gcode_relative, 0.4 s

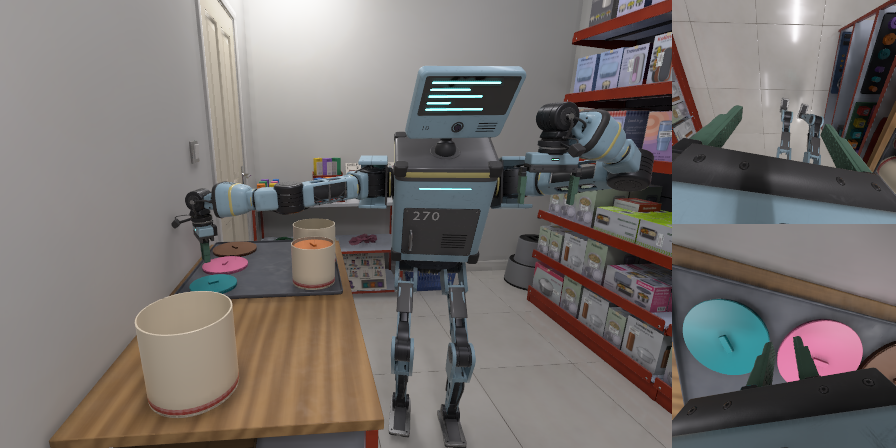R 287 -820 74, -1 -1 -100, -78 -63 1, 27. L 414 219 323, 0 0 -100, 0 -100 0, 110. Base. Camera 1421 -192 516, -96 -14 -26, -14 99 -1

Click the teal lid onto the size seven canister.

M100 (base) 42.1 31.4 0.0
